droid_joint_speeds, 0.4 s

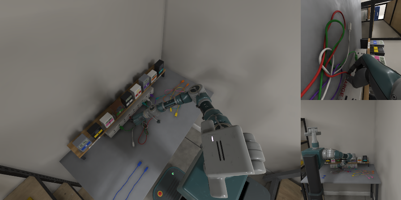R joints 62 47 -103 83 -11 2 22, 603 -129 33, 71 1 -71, -1 100 0, 0, tips 16 36 123, 17 51 124, 6 44 70, -10 40 62, -21 40 56. Torso joints 810. Base. Camera 173 202 1119, 34 -43 -83, -79 -62 0

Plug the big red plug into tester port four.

[0.04, -0.05, -0.02, -0.13, 0.02, 0.09, 0.03, 1.00, 0.001, 0.002, 0.000, 0.003, -0.002, 0.000, 0.000, 0.000, -0.009, 0.000, 0.000, -0.006, -0.001, 0.001, -0.006, 0.000, -0.001, 0.000, -0.001]
